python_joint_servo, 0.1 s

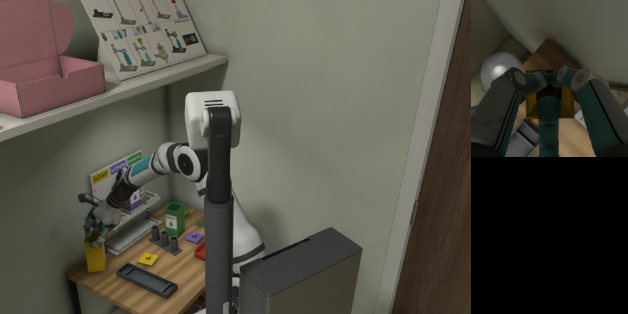R joints -12 29 96 44 43 59, 662 246 918, 22 53 -82, 28 -84 -46, 29, tips 0 -12 147, 12 -3 147, 21 28 148, 12 -17 93, -32 -11 147. Torso joints 568. Camera -601 530 1802, 74 -51 -43, -56 -83 2
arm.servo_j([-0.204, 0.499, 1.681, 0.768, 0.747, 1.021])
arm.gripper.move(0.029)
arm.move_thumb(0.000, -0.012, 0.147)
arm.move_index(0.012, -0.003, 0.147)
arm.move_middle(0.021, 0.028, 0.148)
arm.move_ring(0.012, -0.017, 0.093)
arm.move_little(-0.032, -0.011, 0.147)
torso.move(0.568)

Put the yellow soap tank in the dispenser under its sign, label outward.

arm.servo_j([-0.193, 0.428, 1.693, 0.722, 0.778, 1.102])
arm.gripper.move(0.015)
arm.move_index(0.012, -0.003, 0.146)
arm.move_middle(0.007, 0.016, 0.141)
arm.move_little(-0.018, -0.003, 0.141)
